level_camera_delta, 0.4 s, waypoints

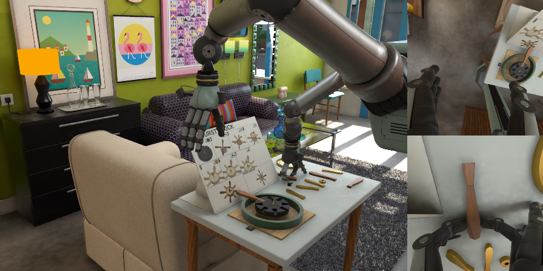R 385 638 1458, 4 100 4, 69 -5 72, 20, tips 0 -22 129, 23 97 134, 0 16 130, -23 95 136. L 11 290 934, 0 100 0, 56 0 83, 126, tips 0 76 145, 23 -74 147, 0 -74 147, -23 -74 147. Base. Camera 640, 0 29 96, 100 -1 0

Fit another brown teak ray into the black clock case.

R508456480499500499485t500503499i500496503m500497499r500501499 L500500499 B500501500
